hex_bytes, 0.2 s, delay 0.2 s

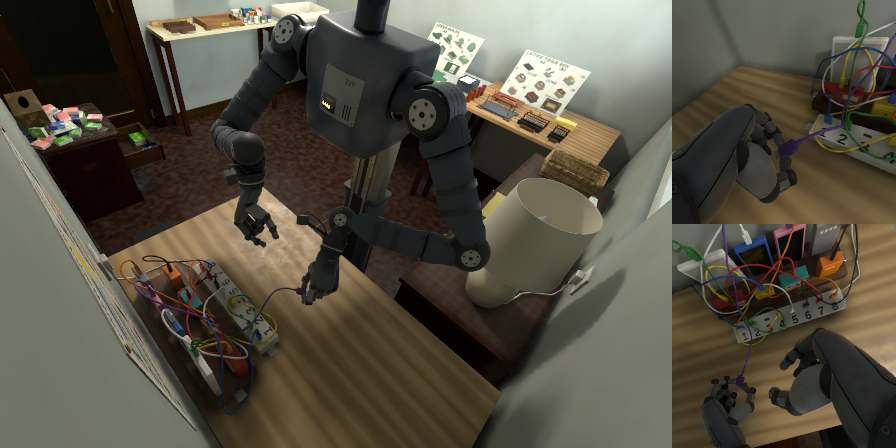R -97 615 520, 66 66 -35, -73 68 -9, 15, tips 15 26 124, 15 68 125, 6 43 74, -10 40 66, -21 39 60. L 1 741 444, -41 91 -9, -9 6 99, 5, tips 17 -32 106, 18 -60 108, 6 -45 63, -10 -42 56, -22 -42 51. Base. Camera 856, 9 72 69, 99 -12 0

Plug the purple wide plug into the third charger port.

8257D788C800800800D858008008008008008008008008008008008008008008009278467E780E964858FFF800800800800800800800800800800800800800800800800800800
